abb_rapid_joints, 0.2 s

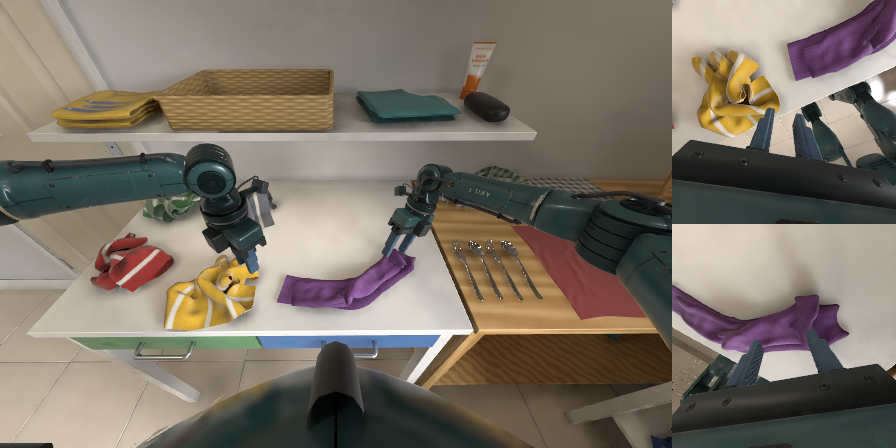R joints 78 31 -94 65 -74 76 -3, 531 -159 886, -19 30 -93, 50 -79 -36, 59. L joints 94 47 -98 114 90 -84 28, 411 178 985, 0 1 -100, -63 -78 -1, 26. Torso joints 436. Base. Head 0 43. Camera 112 0 1369, 73 0 -68, 0 -100 0
T_ROB_R: MoveAbsJ [77.9,31.0,-93.8,64.8,-73.8,76.3,-2.7], vmax, fine, tool0;
T_ROB_R: g_MoveTo 58.5;
T_ROB_L: MoveAbsJ [94.2,47.3,-98.4,114.2,90.2,-84.2,27.6], vmax, fine, tool0;
T_ROB_L: g_MoveTo 25.8;
Set_torso [435.9];
Set_base [0.0,0.0,0.0];
Set_head [0.0,43.0];

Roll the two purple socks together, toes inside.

T_ROB_R: MoveAbsJ [77.6,31.0,-93.5,64.2,-73.2,76.6,-3.4], vmax, fine, tool0;
Set_base [-0.1,-0.1,0.0];
Set_head [0.1,42.8];
